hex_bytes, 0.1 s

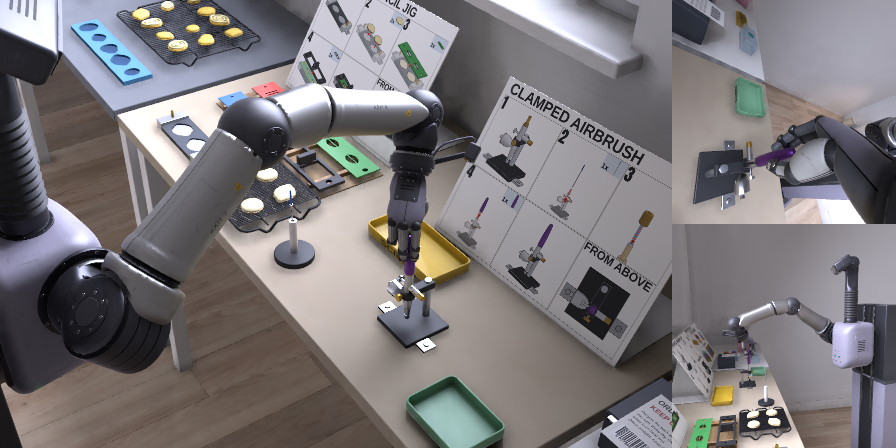R 103 815 1007, 0 100 0, -24 0 -97, 8, tips 12 28 104, 20 49 105, 5 49 105, -8 34 53. Base. Camera 972, -1 61 80, 100 1 0

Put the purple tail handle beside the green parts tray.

80080080080180A5B2FFF8008008008008008008057F27F5800800800800800800
